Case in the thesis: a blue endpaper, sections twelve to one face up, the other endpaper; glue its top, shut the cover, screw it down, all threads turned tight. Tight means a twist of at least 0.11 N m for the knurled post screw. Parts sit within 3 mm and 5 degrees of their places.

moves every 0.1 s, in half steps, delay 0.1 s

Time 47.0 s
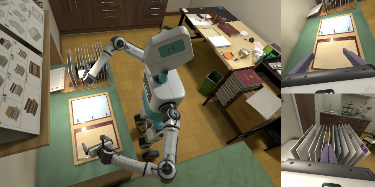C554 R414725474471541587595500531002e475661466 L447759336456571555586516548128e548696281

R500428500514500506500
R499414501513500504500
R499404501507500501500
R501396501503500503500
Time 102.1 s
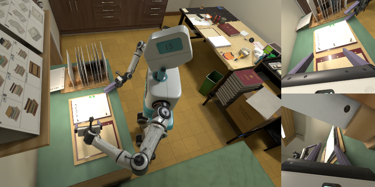C554 R449772446428508431493598519058e525723548 L431759366470571564595516527128e516696289

R507446482490498502500e503486506
R488426444484494502500e469494489
R482418424483492500492
R485418421486492500500
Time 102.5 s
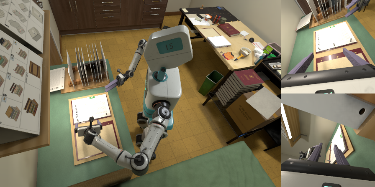C554 R450761443430503429492599513050e525720549 L431759366470571564595516527128e516696289

R494420418487490499492
R499422418490490499500e443490469
R508426415496490496492e437480464
R515432411500488494500e432466458
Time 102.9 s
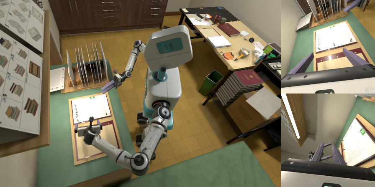C554 R448743425435496424492600502036e514720543 L431759366470571564595516527128e516696289

R523448408510488493492e422442446
R526466408520492491500e414416430
R519500426534498491492
R504530456547506492500
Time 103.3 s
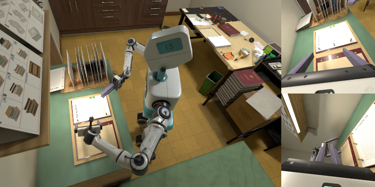C554 R453731405441505419496600509020e497708531 L431759366470571564595516527128e516696289

R484546493551514497500
R466550520551520500500
R455546540548524502500e491408432
R448540553547526504500
